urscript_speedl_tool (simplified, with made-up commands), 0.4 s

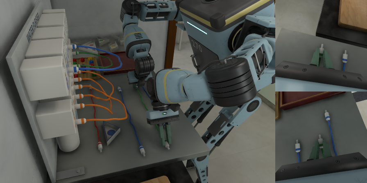R 2 585 926, -16 84 52, 96 1 28, 13. L 113 583 538, 14 84 -53, -96 -1 -28, 13. Base. Camera 1409, 1 56 83, 100 -1 0

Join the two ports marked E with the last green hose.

right: speedl(in_tool([0.008, 0.001, -0.011, 0.00, 0.00, 0.00]), a=5)
right: rq_move(255)
left: speedl(in_tool([0.007, 0.001, -0.012, 0.00, 0.00, 0.00]), a=5)
left: rq_move(255)
set_base([0.000, 0.000, 0.000])
